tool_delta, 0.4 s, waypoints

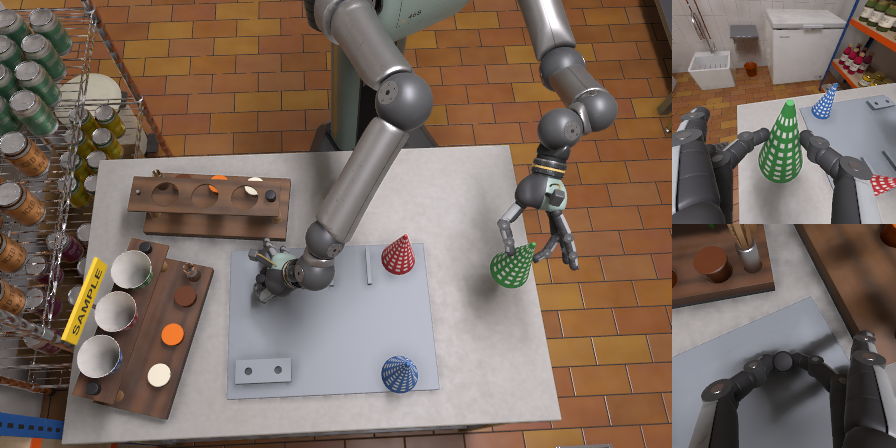R -161 1213 374, -54 82 19, 32 -1 95, 18, tips 0 -20 144, 23 85 143, 0 16 146, -23 86 142. L 364 993 361, -21 54 -82, -97 -1 24, 32, tips 0 26 145, 23 -87 141, 0 -24 147, -23 -86 140. Base. Camera 1255, 0 92 39, 100 -1 0

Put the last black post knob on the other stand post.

R546479434499500503486t500505499i500505497m500493498r500503498 L500500499500500500485t500495499m500507498r500499500 B500500500
